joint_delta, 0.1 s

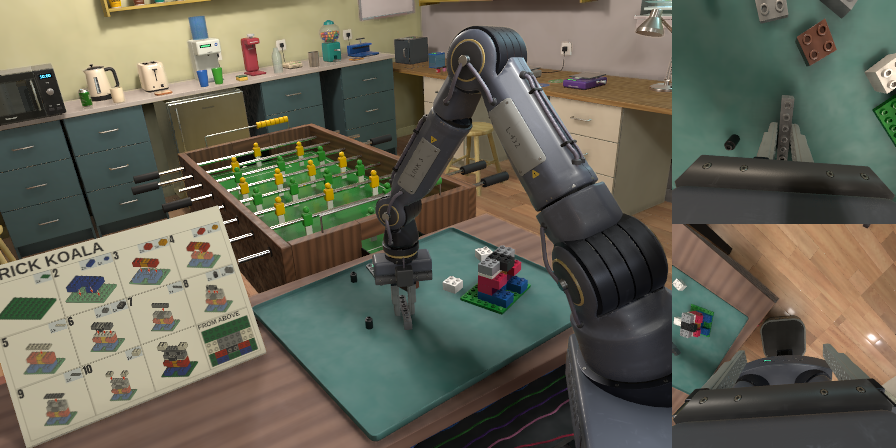R joints 92 -42 96 82 22 95 8, 376 -34 380, 0 0 -100, 0 -100 0, 110. L joints 24 30 -41 108 17 32 -53, 271 524 24, 0 0 -100, 30 -95 0, 18. Torso joints 571. Base. Camera -637 341 642, 86 29 -41, 28 -96 -10

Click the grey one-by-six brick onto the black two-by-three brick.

L497502498498499503504482 B500500500
